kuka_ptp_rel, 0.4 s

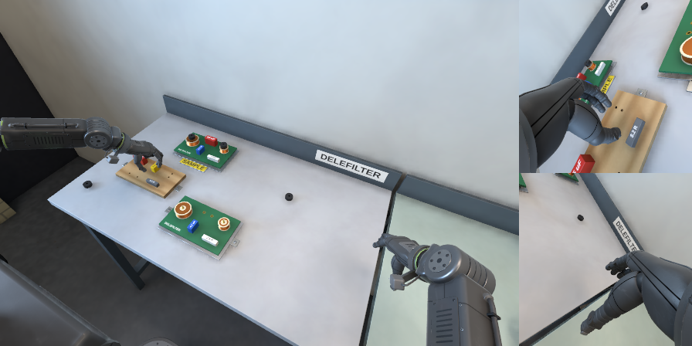R joints 115 79 -118 81 117 -56 -37, 524 -473 153, 0 0 -100, 86 50 0, 81, tips 13 -10 103, 18 89 104, 3 90 105, -11 90 102, -24 88 86. L joints 108 65 -122 103 88 -35 9, 549 280 90, 2 -1 -100, -87 50 -2, 34, tips 13 -16 104, 20 -63 105, 5 -62 105, -8 -33 55, -18 -33 50. Torso joints 698. Base. Camera 144 -328 731, 62 30 -72, 46 -89 2

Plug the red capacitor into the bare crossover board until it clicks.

L: PTP_REL {A1 -1.98, A2 -0.78, A3 0.51, A4 -11.39, A5 -3.06, A6 -1.99, A7 10.94}
